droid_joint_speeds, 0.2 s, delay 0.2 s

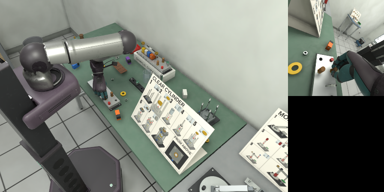R joints 26 96 47 102 94 -84 27, 333 10 54, -2 -3 -100, -67 -74 4, 7, tips 15 35 124, 24 56 125, 6 57 125, -10 42 57, -22 42 51. Torso joints 901. Base. Camera -189 -688 1009, 52 40 -75, 61 -79 0

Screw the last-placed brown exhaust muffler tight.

[0.75, 0.11, 0.11, -0.01, 0.49, 0.58, 1.03, 1.00, -0.009, -0.021, 0.009, -0.001, 0.002, 0.005, 0.001, 0.006, 0.003, 0.000, 0.000, 0.000, 0.000, 0.000, 0.000, 0.001, 0.000, 0.000, 0.00]
